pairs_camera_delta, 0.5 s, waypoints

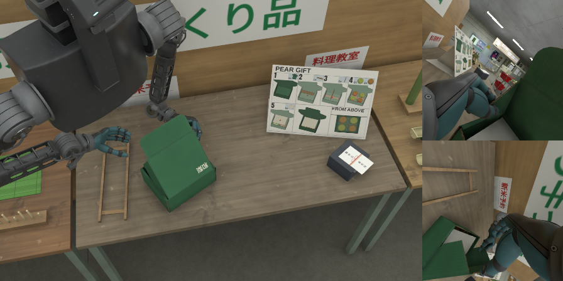R -310 23 1574, 90 29 33, -10 -60 80, 74, tips 15 2 125, 21 91 125, 4 92 125, -12 91 122. L -69 0 1720, 32 90 -31, -94 33 -1, 0, tips 15 -38 125, 24 -54 127, 6 -51 124, -10 -43 56. Base. Camera 2349, -4 -57 -82

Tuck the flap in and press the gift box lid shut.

R: position x=+37 y=-99 z=+3 rotation rx=-9.0 ry=+3.8 rz=-14.8 grip=-1 thumb thumb_x=+0 thumb_y=+0 thumb_z=+0 index index_x=+0 index_y=+0 index_z=+0 middle middle_x=+0 middle_y=-1 middle_z=+0 ring ring_x=+0 ring_y=+0 ring_z=+0 | L: position x=-2 y=+2 z=+0 rotation rx=+0.5 ry=+0.4 rz=+1.0 thumb thumb_x=+0 thumb_y=-18 thumb_z=-6 index index_x=-2 index_y=+10 index_z=-4 middle middle_x=+0 middle_y=+3 middle_z=-1 ring ring_x=+0 ring_y=+1 ring_z=+1 | base forward=+0 left=+0 turn_left=+0.0
